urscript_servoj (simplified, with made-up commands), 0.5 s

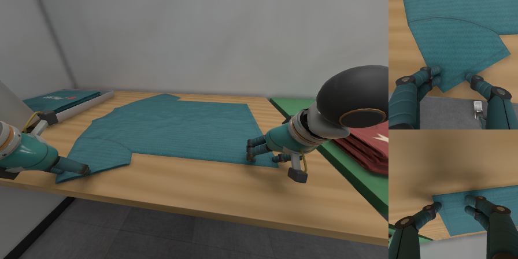R joints 58 49 -68 108 37 -68 -12, 507 -136 20, 51 9 -85, 0 99 11, 43, tips 0 -31 145, 12 29 146, -12 29 146. L joints 41 81 -66 130 -150 64 -16, 396 339 23, 51 11 -86, -1 -99 -13, 43, tips 0 31 145, 12 -30 146, -12 -29 146. Torso joints 488. Base. Head 8 30. Camera 198 13 271, 86 12 -50, 14 -99 0
right: servoj([1.0196, 0.8595, -1.1930, 1.8789, 0.6507, -1.1822, -0.2034])
right: rq_move(167)
right: set_thumb([0.000, -0.031, 0.145])
right: set_index([0.012, 0.029, 0.146])
right: set_middle([-0.012, 0.029, 0.146])
left: servoj([0.7197, 1.4213, -1.1515, 2.2637, -2.6149, 1.1115, -0.2798])
left: rq_move(167)
left: set_thumb([0.000, 0.031, 0.145])
left: set_index([0.012, -0.030, 0.146])
left: set_middle([-0.012, -0.029, 0.146])
set_torso([0.488])
set_base([0.000, 0.000, 0.0000])
set_head([0.1404, 0.5244])

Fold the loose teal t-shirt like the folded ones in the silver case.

right: servoj([1.0174, 0.8570, -1.1929, 1.8693, 0.6538, -1.1740, -0.2073])
right: rq_move(166)
right: set_index([0.012, 0.030, 0.146])
right: set_middle([-0.012, 0.030, 0.146])
left: servoj([0.7133, 1.4124, -1.1539, 2.2530, -2.6278, 1.1061, -0.2781])
left: rq_move(164)
left: set_thumb([0.000, 0.032, 0.146])
left: set_middle([-0.012, -0.030, 0.146])
